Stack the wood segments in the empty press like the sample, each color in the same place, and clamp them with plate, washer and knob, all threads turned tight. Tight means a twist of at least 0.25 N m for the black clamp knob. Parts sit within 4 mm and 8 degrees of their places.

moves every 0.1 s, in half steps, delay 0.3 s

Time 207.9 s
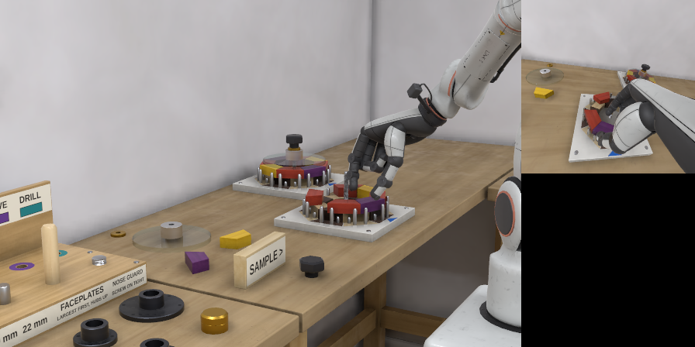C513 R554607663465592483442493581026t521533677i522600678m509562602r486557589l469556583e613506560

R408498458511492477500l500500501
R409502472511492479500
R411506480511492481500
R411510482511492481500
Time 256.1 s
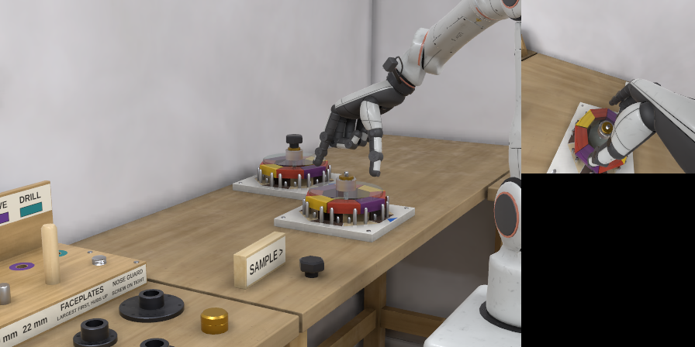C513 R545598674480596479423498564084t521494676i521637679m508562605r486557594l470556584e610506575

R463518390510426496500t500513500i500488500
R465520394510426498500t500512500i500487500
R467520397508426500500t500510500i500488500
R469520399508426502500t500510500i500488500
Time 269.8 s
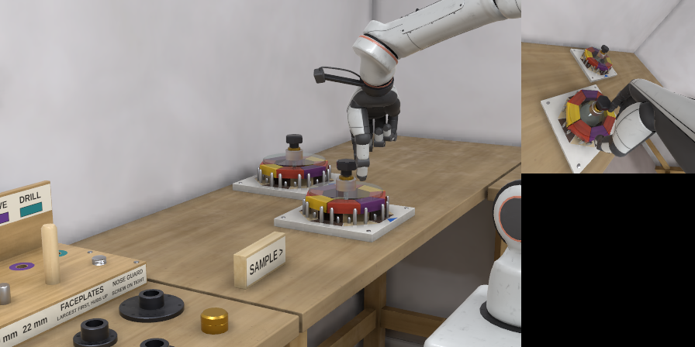C513 R552598664500600500501500600041t521525677i518614678m509562606r486557594l470556584e620506555

R485506557498462500500i501507501
R511502566498464502500i500510501
R537500556500468502500i499510501
R554500542500472502500i497509501
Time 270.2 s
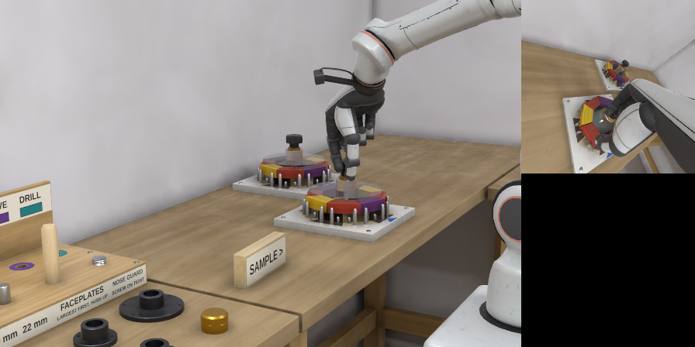C513 R542597665501600500473501596033t521525677i522599677m509562606r486557594l470556584e619506556

R561500523500472502500
R562498501502470502500i498499500
R557498481502470500500i499496500
R538498462500468500500i500495500
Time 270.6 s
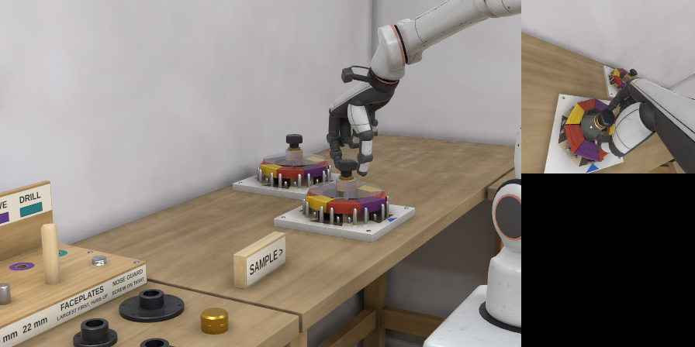C513 R549598676501600499450501587040t521526677i521613678m509562606r486557594l470556584e614506560

R514500453498464500500i501494500
R482500455498462500500i503493499
R454502468498462500500i502497500
R444504501498462500500i502505500
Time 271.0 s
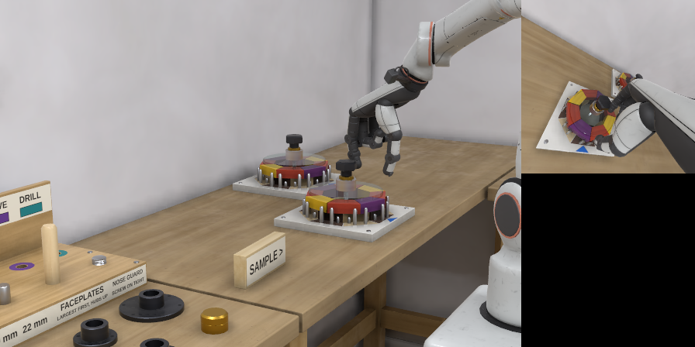C513 R560598672501600501431500573040t521525677i519612678m509562606r486557594l470556584e615506555

R447504532496462500500i500508501
R465504562498462500500i499511501
R479502571498466500500i498510501
R488500551498482500500i498506501
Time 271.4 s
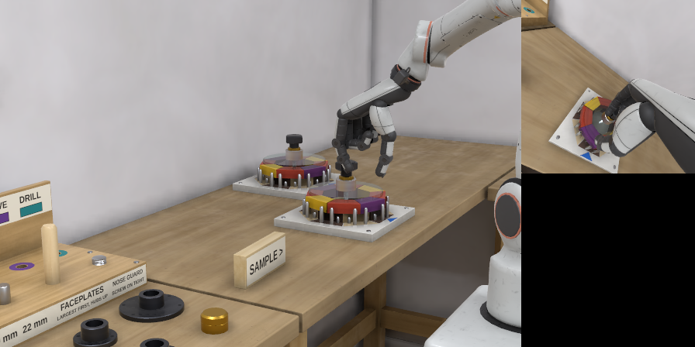C513 R552598667500600501414499550034t521525677i523599677m509562606r486557594l470556584e614506557

R489500521
Ri500498500
Ri500496499
hold
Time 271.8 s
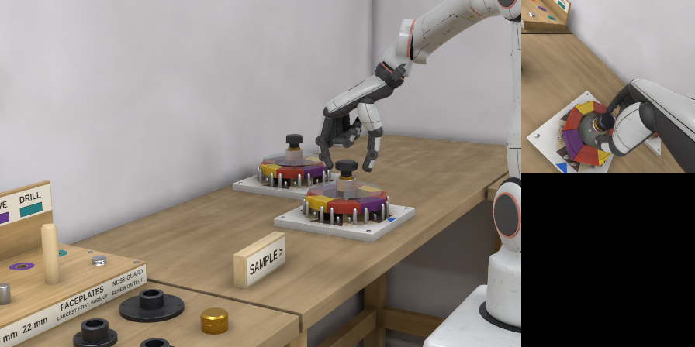C513 R547598678501600499405501533039t521526677i521611678m509562606r486557594l470556584e608506576

Ri500498500
R500498500500492500500
R500498500500462500500
R500500500500434500500
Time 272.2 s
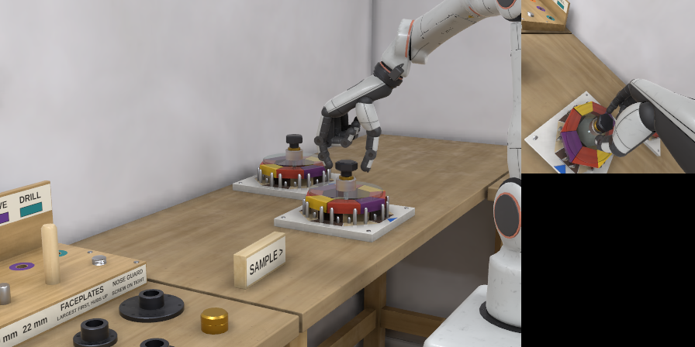C513 R546598678500600500406500533038t521525677i521607678m509562606r486557594l470556584e608506577

R500500500500418500500
R502500500498410500500
R502500502498434500500
R500500502496472500500
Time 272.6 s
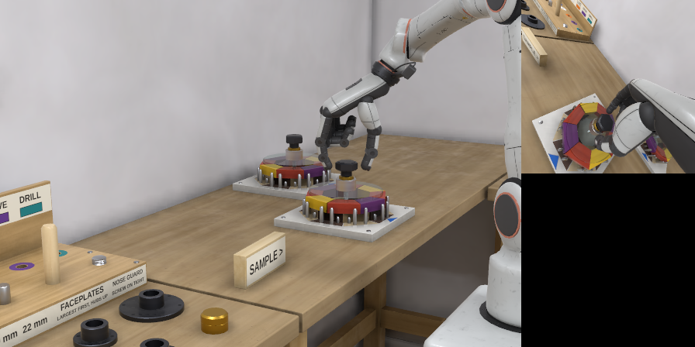C513 R546598678500600501400500500038t521525677i521607678m509562606r486557594l470556584e607508584

hold
hold
R502500498
hold
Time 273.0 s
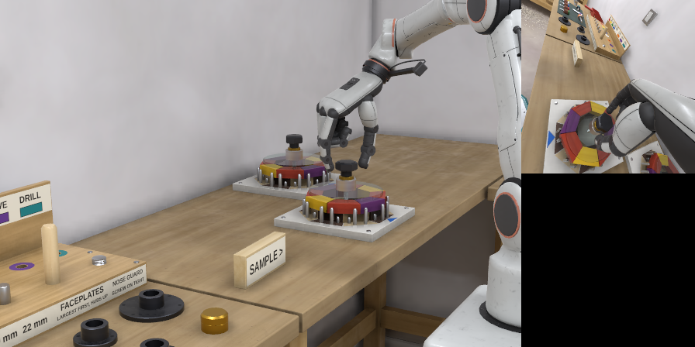C513 R546598679500600500408500462038t521525677i521607678m509562606r486557594l470556584e603512598

hold
R502500498
hold
R502498498
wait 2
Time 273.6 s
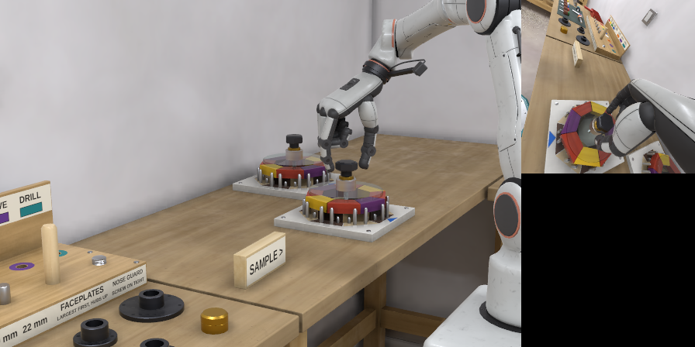C513 R546598679500600500407500462038t521525677i521607678m509562606r486557594l470556584e602513599

R498498498502500500500t500504500i500495500
R496498496t500505500i500494500
R498498496502500498500t500505500
Rt500505500i500494500
Rt500504500i500494500
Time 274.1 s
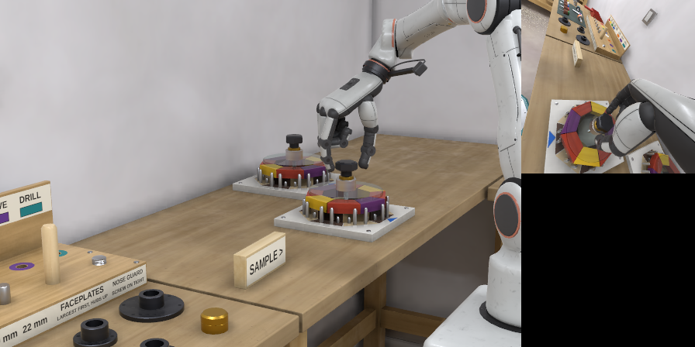C513 R546598678500600500407500462035t521527677i521605678m509562606r486557594l470556584e602513598

Rt500504500i500494500
Rt500504500i500494500
Rt500504500i500494500
Rt500504500i500499500
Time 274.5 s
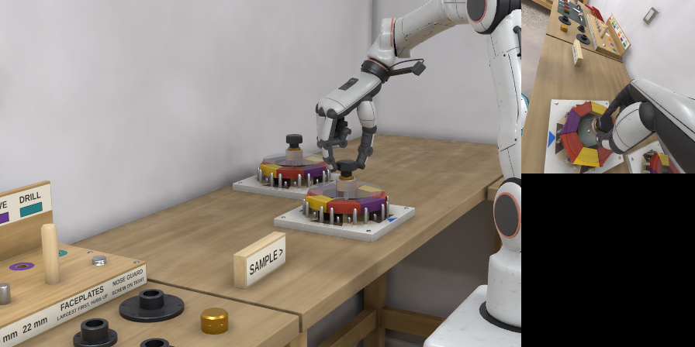C513 R546598678501600501407501462025t521533677i522598678m509562606r486557594l470556584e602512598

Rt500501500i500496499
Rt500510498i501487497m500500498r500500498l500500498
Rt502520494i503477493m500499495r500500496l501500496
Rt502527492i504470490r500500496
Rm500500495r500500496l501501496
Rt502527493m500500495r500500496l501501496
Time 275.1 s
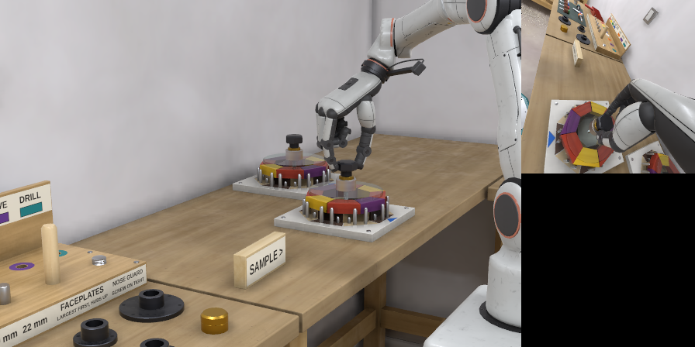C513 R546598678501600501407501462020t521537677i521595679m509562605r486557593l470556583e602512598

Rr500500496
Rm500500496r500501496l500501497
R502498498500504500500t502527492m500500496r500501496l500501497
R502498498500524500500
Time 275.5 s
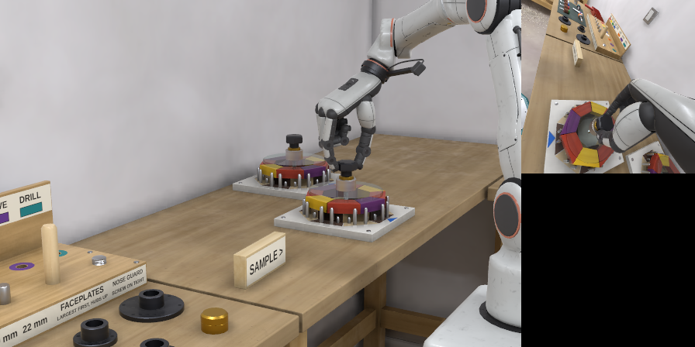C513 R546598678501600501407501462019t521537676i521594678m509561598r486557587l470557578e602512598

R502498498500546502500i505471491m500500496r499501496l500501497
R502498498502558502500
R500498498502560502500m500501497r499502498
R500498498502560502500m500502498r500502499l500501499
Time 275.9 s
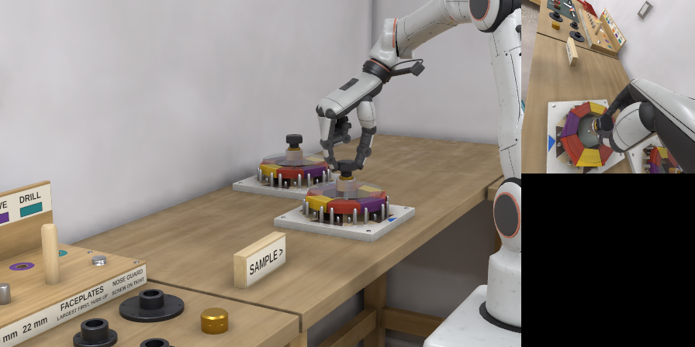C513 R546598678501600500403501474019t521537676i521594678m510561594r486558583l470558575e603512596

R500498498502560500500
R500498498502560500500m500502499r500502499
R500498498502558502500
R500498496504556500500
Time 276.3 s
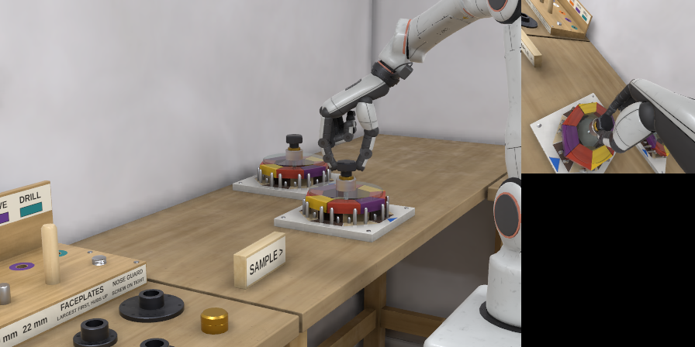C513 R546598678501600500402501519020t521537676i522594678m510563590r486560580l469559573e607508583

R500500496504556500500
R500500498502552500500
R500500498502546500500
R500500498502544500500
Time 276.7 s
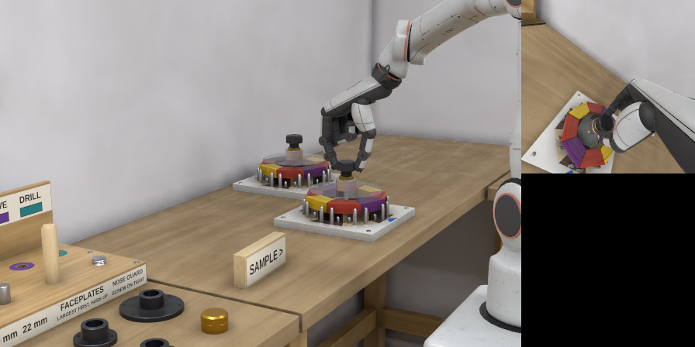C513 R546598678501600500419501558020t520537676i522594678m510564589r486561580l469559572e610506571

R500500498502542500500t505527493
R500500498500542498500
R500500498500542498500
R500500498502542500500
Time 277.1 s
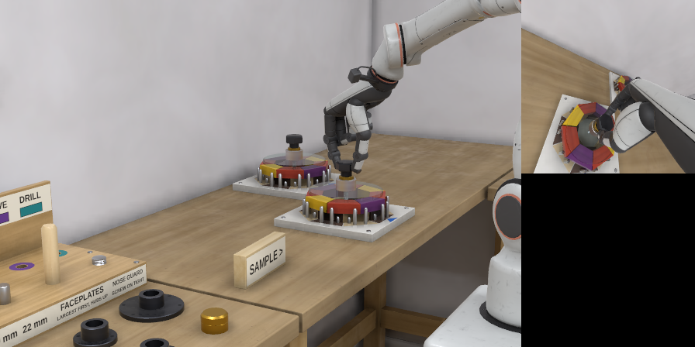C513 R546598678500600500444500583020t520537676i522594678m510564589r486561580l469559572e612505564

R500500498502544500500
R500500498500548498500
R500500500500554498500
R498500500502560498500
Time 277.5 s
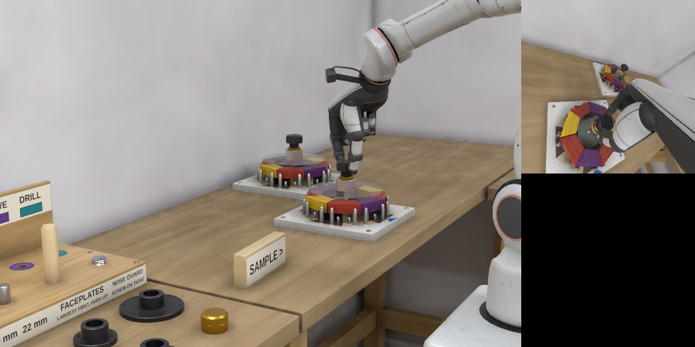C513 R546598678500600500472500596020t521537676i522594678m510564589r486561580l469559572e613505563

R498500500502562498500
R498498500502560500500
R498498500500558500500
R498498500500560498500
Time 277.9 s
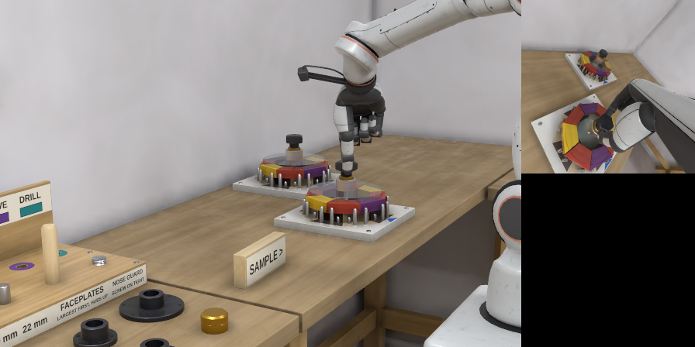C513 R546598678500600500514500599020t521537676i522594678m510564589r486561580l469559572e611505566

R498498500500560498500
R498498500500560498500
R498498502500562500500
R498498502500560500500
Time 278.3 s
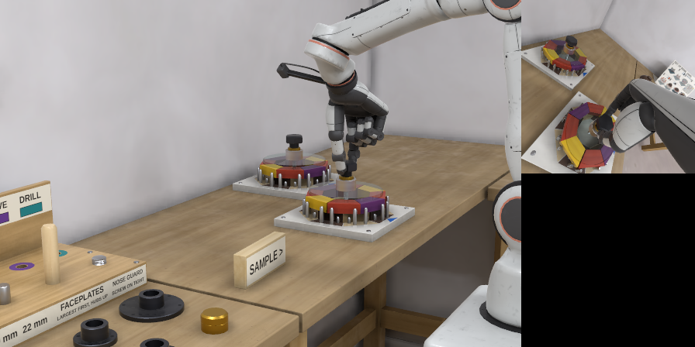C513 R546598678500600501555499583020t521537676i522594678m510564589r486561580l469559572e603506574

R498498502500560498500
R498498500500560498500
R498498500498560500500t507527492i504472491
R498498502498560500500
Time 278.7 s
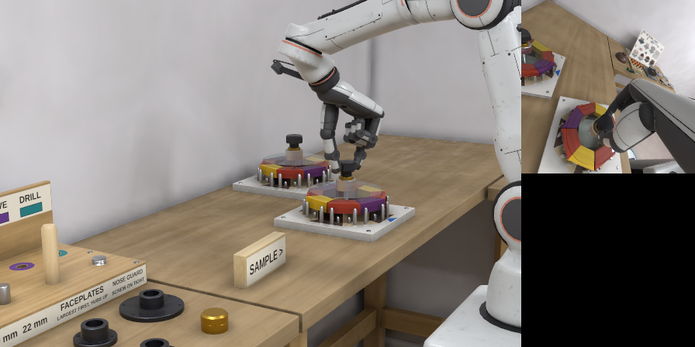C513 R546598678500600501586499550020t519537676i522594678m510564589r486561580l469559572e593510583

R498498502500560500500
R498498500500560500500
R498498502500560502500
R498498502498562502500
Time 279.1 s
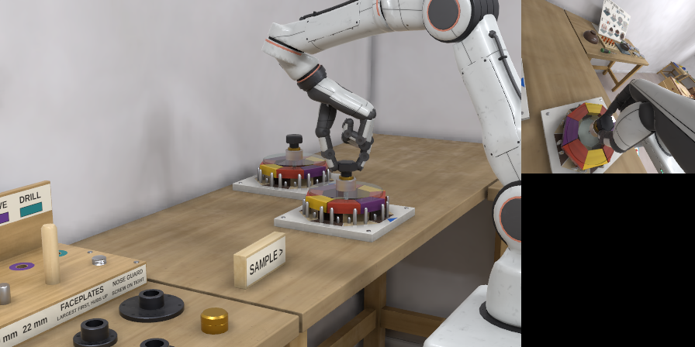C513 R546598678501600501600499508020t519538676i522594678m510564589r486561580l469559572e584515594

R498498500498562502500t509526493
R498498502500552502500
R498498500500528502500
R498498500500510502500
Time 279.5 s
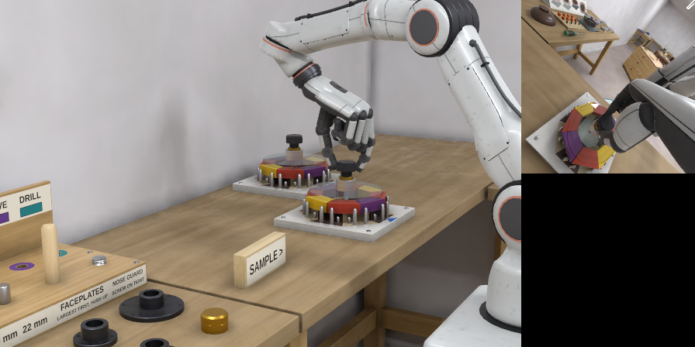C513 R546598678501600501593499464020t518538676i522594679m510564589r486561580l469559572e579522604

Rt511526493
R502498498500500500500
hold
R500498500t512527492
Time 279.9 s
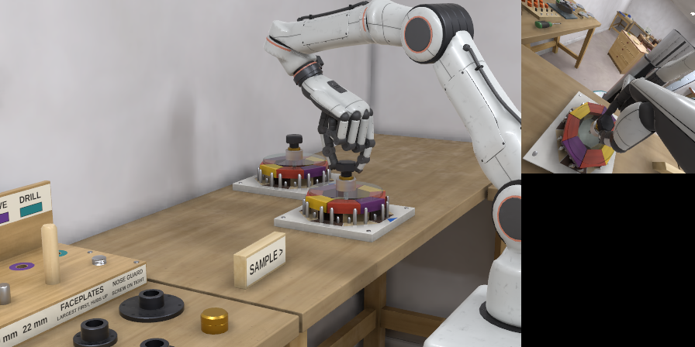C513 R546598678501600501585500448020t517538676i522594679m510564589r486561580l469559572e578525609

hold
hold
Rt508518496i502481495
R500496500t501504499i500495499
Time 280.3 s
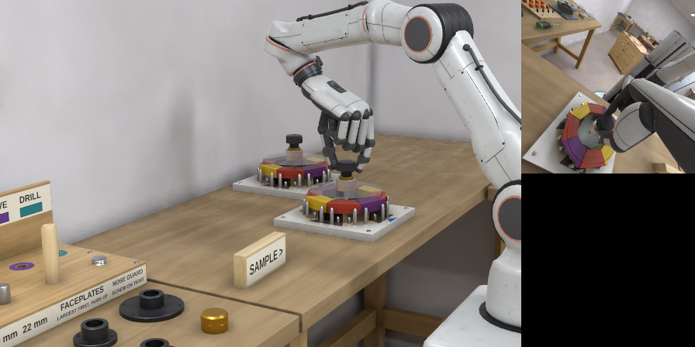C513 R546598678502600501586499449020t518538676i522594679m510564589r486561580l469559572e578525608

Rt500499500i500501500
R502492500500500500500t500498500i500501500
R502484498500494500500i500501500
R500474498500484502500t500498500i500502500
R502456498500466502500t501494500i500507499m500499504r500499502l500499502
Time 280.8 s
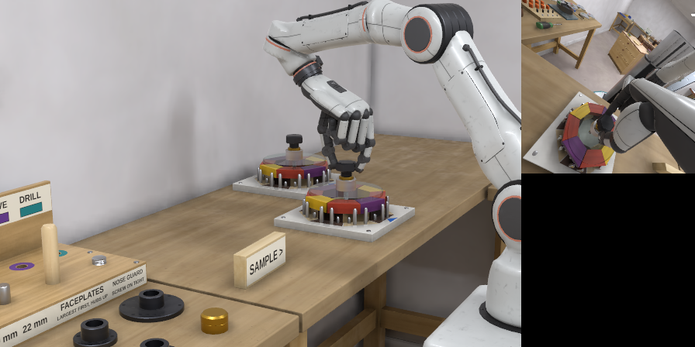C513 R546598678502600501586499449023t518536676i522597679m510564589r486561580l469559572e577525609

R504436494500452500500t502489500i500512499m499499508r500500505l500499504
R513410479502446500500t503485500i500515499m499499508r500498505l500498505
R520392465502444500500t502485500i500514500m499500509r500497509l501497508
R524394463502444500500m500499507l501498506
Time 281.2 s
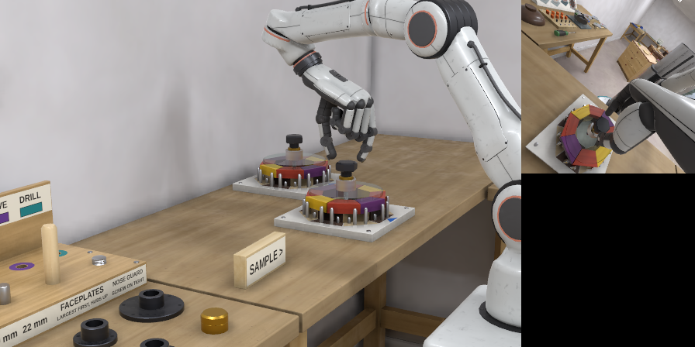C513 R546591678500600501594500466029t518532676i522601678m510564591r486560581l469559573e579523605

R521418471500452498500t501495500m500499507r500499507l500501504
R511456483500472498500r500500503l501500503
R504486494r500500503
R500502500500500498500l501499501
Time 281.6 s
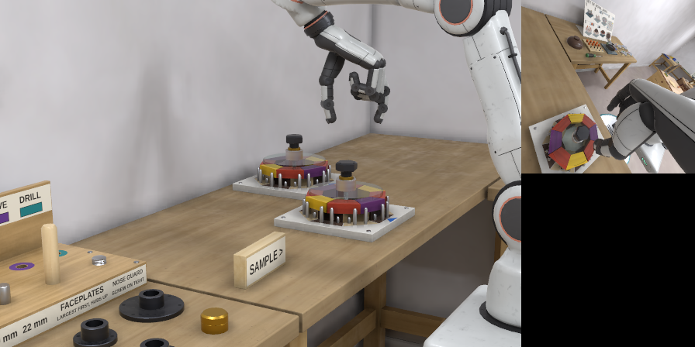C513 R550569672499600502600501507052t521516676i522617678m509562602r486557590l469556582e588513590

Rl500499501
hold
R502498498
hold
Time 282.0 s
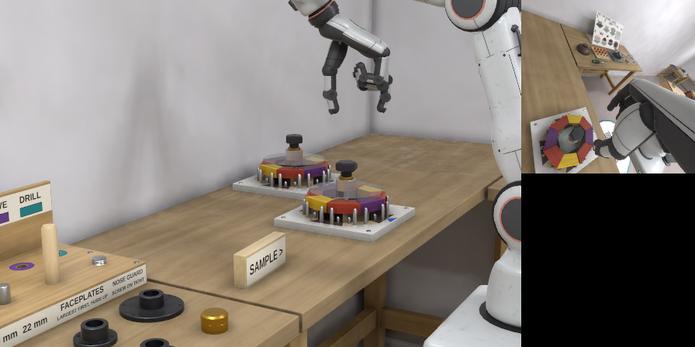C513 R551566671500600502599499516053t521515676i522617678m509562605r486557594l470556584e591510586

hold
hold
hold
hold
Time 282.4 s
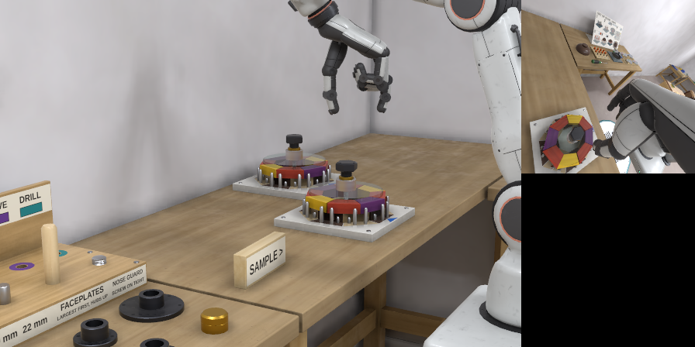C513 R551566671500600502599499515053t521515676i522617678m509562605r486557594l469555585e591511586

hold
hold
hold
hold
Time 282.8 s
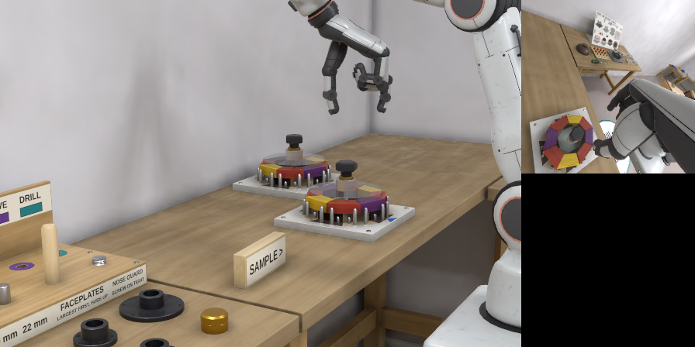C513 R551566671500600502599499515053t521515676i522617678m509562605r486557594l469555585e591511586

done
